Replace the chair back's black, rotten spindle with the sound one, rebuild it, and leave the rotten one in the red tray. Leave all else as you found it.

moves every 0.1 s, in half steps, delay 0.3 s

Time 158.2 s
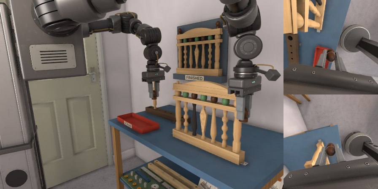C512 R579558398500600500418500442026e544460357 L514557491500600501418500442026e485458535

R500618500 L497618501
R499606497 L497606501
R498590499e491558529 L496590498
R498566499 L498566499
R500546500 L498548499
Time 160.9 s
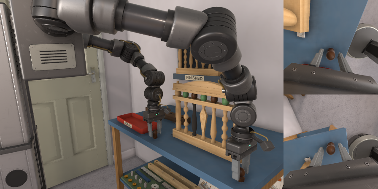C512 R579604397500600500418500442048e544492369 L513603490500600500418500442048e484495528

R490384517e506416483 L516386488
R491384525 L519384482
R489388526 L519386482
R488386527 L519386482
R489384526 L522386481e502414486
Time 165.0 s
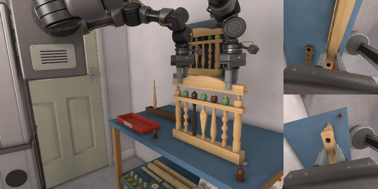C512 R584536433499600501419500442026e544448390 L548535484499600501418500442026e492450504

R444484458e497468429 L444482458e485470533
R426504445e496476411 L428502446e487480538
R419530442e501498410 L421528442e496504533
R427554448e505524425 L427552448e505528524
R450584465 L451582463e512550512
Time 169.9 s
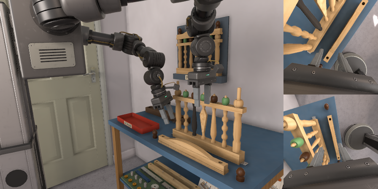C512 R557549434501600500419501442048e546456380 L530577466533594493447512416048e488486524

R531498569 L526470501489472475500
R523526546 L528470502489472475500
R512558523 L530470502489472475500
R505574509 L531470503491472476500
R503574499 L533470504492472474500
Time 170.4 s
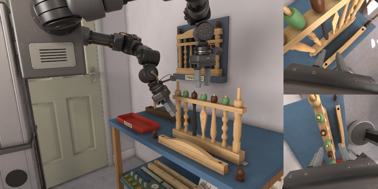C512 R564538456500600500418500442048e541450402 L536569466554584495472512405034e487487527

R501558498 L533470504492472474500
R500544500 L529472504491474476500e506508481
R497534501500500500460e500516504 L524474504492476479500
R500520500500500500460 L520480505494482484500
R500506500501500498460 L514486502496488489500
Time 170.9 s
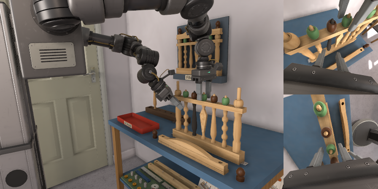C512 R566553458500600500418500442048e541461407 L544562467571571503498507400034e487489525

R500502500500500500469 L505494502498494495500
hold
hold
hold
hold
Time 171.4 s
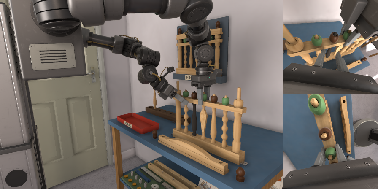C512 R566558458500600500419500442030e541464408 L549557467578562510513501401034e488491521

hold
R500492500
R500482500
R500470500
R498464499
R498460499
R500462500
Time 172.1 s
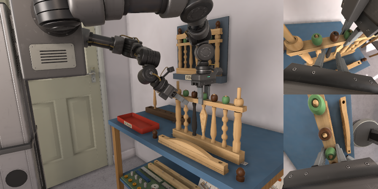C512 R566556459500600500419500442030e541463408 L549557468578562510513501401034e488491522

R500464500
R500462500
R498454499
R498444499
R499436502
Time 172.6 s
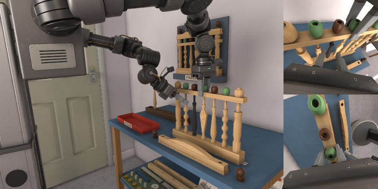C512 R566547458500600500419500442030e541457407 L549557468578562510513501401034e488491522

R500434500e488448501
R500436500e485442500
R498440499e486450498
R497454501e489466500
R498468499
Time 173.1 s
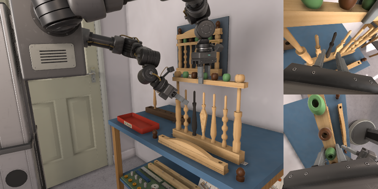C512 R566535458500600500419500442030e540448406 L549557468578562510513501401034e488491522

R500484500
hold
hold
hold
L508506501
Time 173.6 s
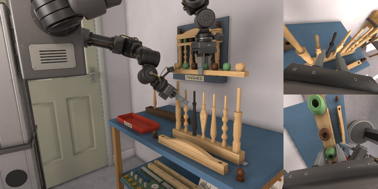C512 R566524458500600500419500442030e537440406 L549557468578562510513501401034e488491522

L519514502
L531524505498500499500
L539530506
L539530506
L533524504
L525520503
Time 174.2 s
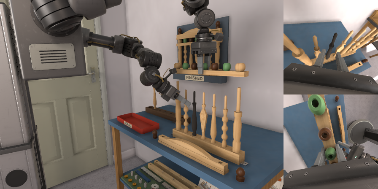C512 R566525458500600500419500442030e537440406 L552560468578562510513500401034e488491521

R498496499 L519516502
L510510502
hold
hold
L500498500500500500466
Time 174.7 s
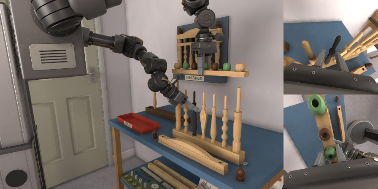C512 R566525458500600500419500442030e537440406 L560566469578562510513500401034e489490518

hold
hold
hold
hold
hold
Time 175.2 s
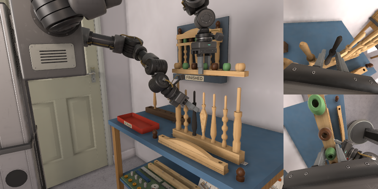C512 R566524458500600500419500442030e537440406 L561567469578562510513500401025e489490518

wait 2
L498488499
L498474499
L498460499
L498450499
L493446497
L483440494
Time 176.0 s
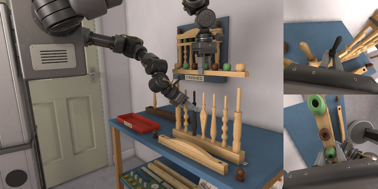C512 R567525459500600500419500442030e537440406 L561566469578562510512500401013e489490518

L463456485
L445484482
L431504489504504506500
L426508504507508514500e494516508
L429510525511512525500e495498522
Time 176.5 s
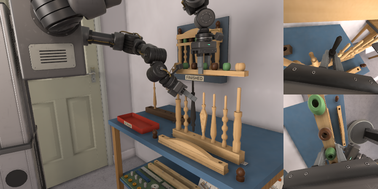C512 R566524458500600500419500442030e537440406 L558554468578562510513499401013e489486521

L438512545513516530500e494468537
L444514556516520533500e494446543
L446514561516520533500e490446546
L446514561515520535500e490438542
L446514561515520535500e487442538
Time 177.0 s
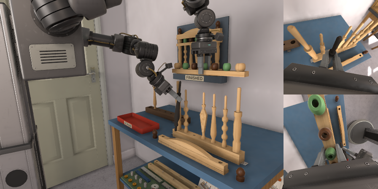C512 R566524458500600500419500442030e537440406 L541555471570571508504507400013e488487525

L449512560515520535500
L448514562515520535500
L449516560515520535500e488464527
L449516560515520535500e493456516
L451516559516520533500
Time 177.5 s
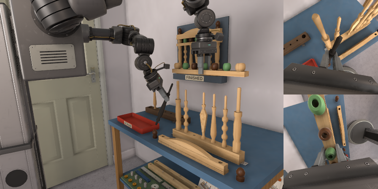C512 R566524458500600500419500442030e537440406 L529558486549587508483519403013e485473536

L453520556516520533500
L455522557516520533500
L454528558513518534500
L457532557514518533500
Re501500498 L458534556514520533500e508508488
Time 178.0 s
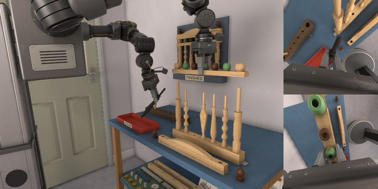C512 R566525458500600500419500442030e537440406 L518562500526596513462523410013e482467542

L458534554516522533500e513496475
L458536554516520533500e516502474
L461538553514520533500e515518476
L461540553514520533500
L461542553515520531500
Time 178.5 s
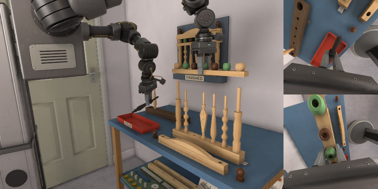C512 R566524459500600500419500442030e537440406 L506570516499597525439519423013e482468541

L461544553517520532500
L462556551515518531500
L466568546514516528500
L476578533509512519500
L487578518506508511500
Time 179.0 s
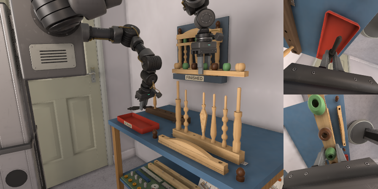C512 R566525459500600500419500442030e537440406 L497581530478589539423508437013e485475535

L495562506
L497546501
L500534500
L497536501500500500527
L497524501
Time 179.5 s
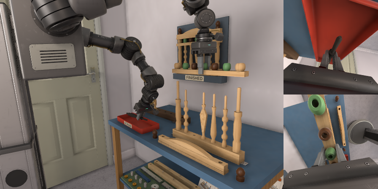C512 R566525459500600500419500442030e537440406 L492599537468582548417500445013e486493526

hold
hold
hold
L500500500
hold
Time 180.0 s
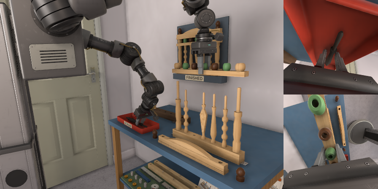C512 R566525458500600500419500442030e537440406 L491606537468582548417500445035e485499523

L500500500
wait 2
L500482500
L500464500499500497500
L501444507499496493500
L498438514496492489500
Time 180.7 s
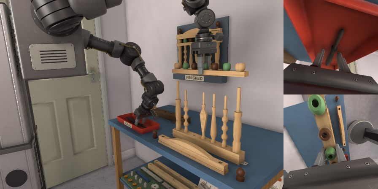C512 R566524458500600500419500442030e537440406 L491606537468582548417500445040e485499523

L501442527496486480500
L502454534492480474500
L503462538492478470500
L504466541491476467500
L504468541491476467500e440468589
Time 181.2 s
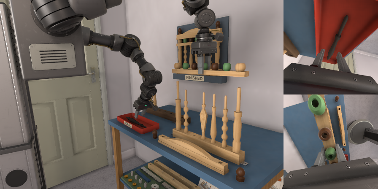C512 R566525458500600500419500442030e537440406 L492593540473585545420505441040e484486534

L504468541491476467500e425484594
L505466544491476467500e422486586
L505466544491476467500
L505468542492478468500
L505466542493478466500
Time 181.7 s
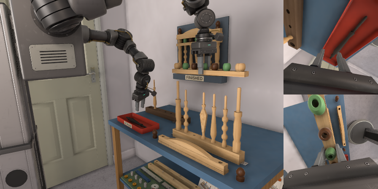C512 R566525458500600500419500442030e537440406 L493584550490594533437520425040e471476557

L505466542491476465500
L505464544491476467500
L504464546491476467500
L505464544491476467500
L505464544491476465500
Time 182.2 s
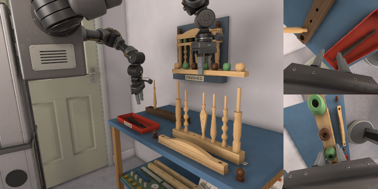C512 R566525458500600500419500442030e537440406 L495576561511596526461528412040e451471575

L506462544491478465500
L506464544492478468500
L509466543491476467500
L512470541491476467500
L514474541491476465494
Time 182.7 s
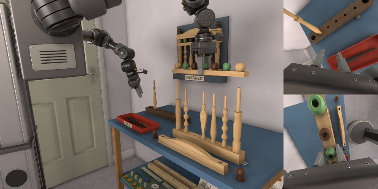C512 R566525458500600500419500442030e537440406 L496567572534591523489528405040e429469585

L520478539493478466500
L522482538493478466500
L528486535491476465500
L532492532491476467500e484518502
L535498529492478468500e498520499
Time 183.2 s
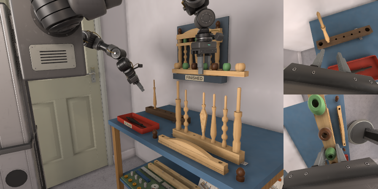C512 R566524458500600500419500442030e537440406 L500560583553581525516519403038e412472589

L537500525493480471500
L529504519495484478500
L521502512496490485500
L511502505498496490500
L504500500500498496500
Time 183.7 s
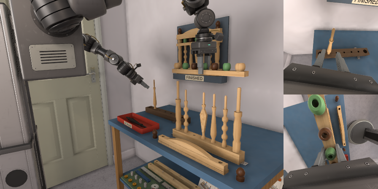C512 R566524458500600500419500442030e537440406 L507558590567567531537506407034e409477589

L498500499
hold
hold
L508506501
L517514506
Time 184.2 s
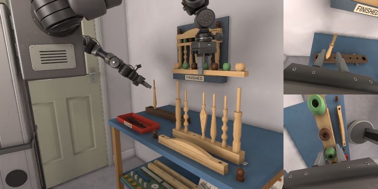C512 R566524458500600500419500442030e537440406 L511558593571561534543500410034e410480589

L527524512
L534530517499502502500
L535530516
L529524513
L522518510
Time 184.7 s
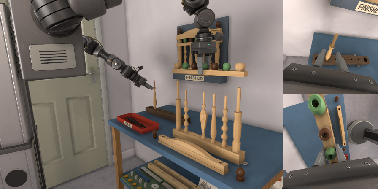C512 R566524458500600500419500442030e537440406 L514561594571561534543500410034e413481588

L518514508
hold
L504502502
hold
L498500499500500500466
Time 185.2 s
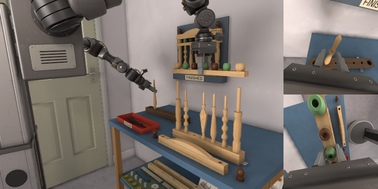C512 R566524458500600500419500442030e537440406 L522568597571562533542500409034e421485586

L498500499
hold
hold
hold
hold
hold
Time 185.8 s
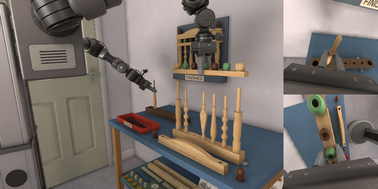C512 R566524458500600500419500442030e537440406 L522568597571562533542500409014e422486586

hold
L500484500
L500468500
L500454500
L499450497
L499448487501502498500e486468507
L502454472501506498500
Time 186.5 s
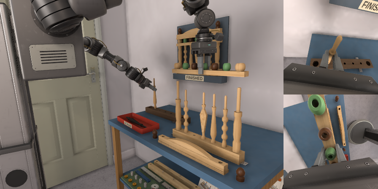C512 R566525459500600500419500442030e537440406 L522564598571562533542500409013e421484586

L502470442500512500500
L504488414499516502500
L504496392500522500500
L505498382500524500500
L505500377500526500500e525504494
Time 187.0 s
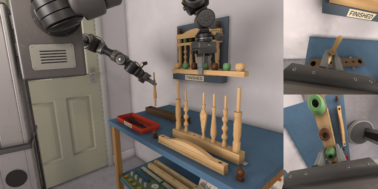C512 R566524459500600500419500442030e537440406 L522554589573562529537500407013e418478588

L505500375500526500500e532504492
L505500375500526500500e535510490
L505500377500524500500e537510490
L504500379500524500500e543510487
L502500378500524500500e549512483
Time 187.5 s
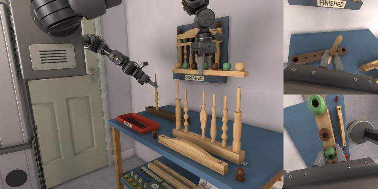C512 R566525458500600500419500442030e537440406 L523554559577562514517500401013e423479587

L505498377500526500500e553512480
L505498377500524500500e559512476
L509498377498520499500e567516469
L513502379498516499500e579518456
L522500383500510500500
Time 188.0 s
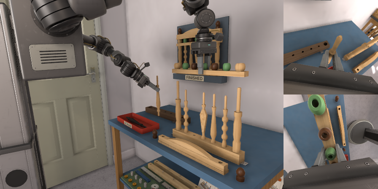C512 R566524459500600500419500442030e537440406 L523554529578562497496501400013e434482582

L529500386500506500500
L537500387500498500500
L543502394500492500500
L550502398500486500500
L557502403500480500500
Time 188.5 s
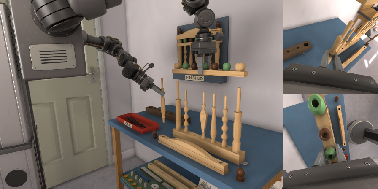C512 R566524459500600500419500442030e537440406 L528554499578562489486500401013e455486570

L563502408500474500500
L567502414500472500500e567550355
L568504436502476501500
L571504464502482501500
L570506496500488500500
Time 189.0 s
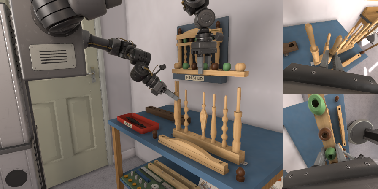C512 R566524458500600500419500442030e537440406 L542555473579562501501500400013e479493541

L562504517
L542510523
L523512517
L509510509
hold
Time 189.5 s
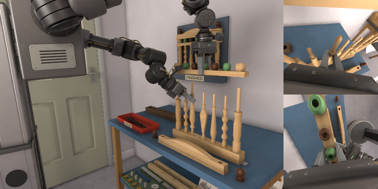C512 R566525458500600500419500442030e537440406 L558556467578562510513500401013e487495522

hold
hold
L497508501
L497516503
L497524501499500502500
L497524501
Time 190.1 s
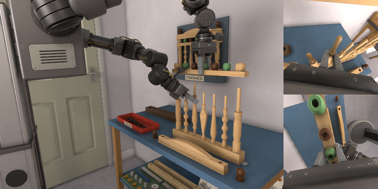C512 R566524458500600500419500442030e537440406 L561558469578562510513500401013e487493523

L500526500
L499530502
L499532502
L502530501
L502530501
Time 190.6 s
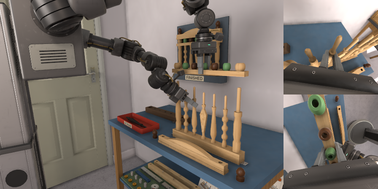C512 R566524458500600500419500442030e537440406 L561563469578562510513500401013e486495522

L501528503
hold
hold
L503528503
hold
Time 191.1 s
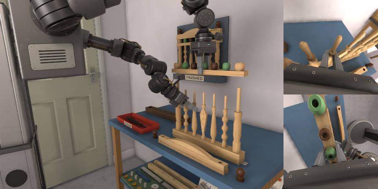C512 R565524458500600500419500442030e537440406 L561567469578562510513500401013e486497521

hold
L501522503
L501516503
L500512500
L498506499499500502523
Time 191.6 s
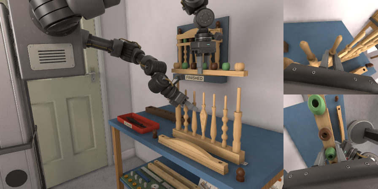C512 R565524458500600500419500442030e537440406 L561567469578562510513500401013e486497521

hold
L499502502500500500500
L499498502
L496496500
L486490498
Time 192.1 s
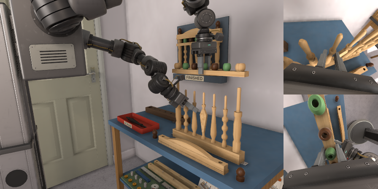C512 R566525458500600500419500442030e537440406 L560568469578562510513500401032e486497521

L476480496
L459468493
L449460492
L454462495
L465472495
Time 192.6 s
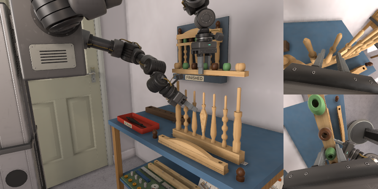C512 R566524458500600500419500442030e537440406 L559566469578562510513500401036e486497523

L482484496
hold
L500500500
hold
hold
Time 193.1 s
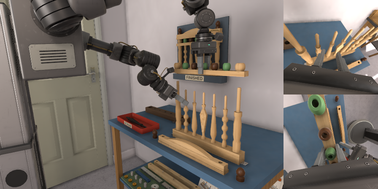C512 R566524458500600500419500442030e537440406 L549558468578562510512500401036e483502525

R500506500
R500518500
R500534500
R499542502
R497542501
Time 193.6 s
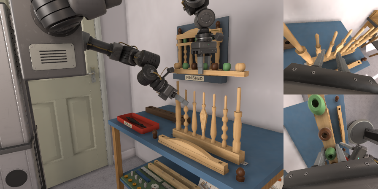C512 R566525458500600500419500442030e537440406 L548558468578562510513500401036e483502525

R498540499
R498538499
R500538500
R500536500
R500538500
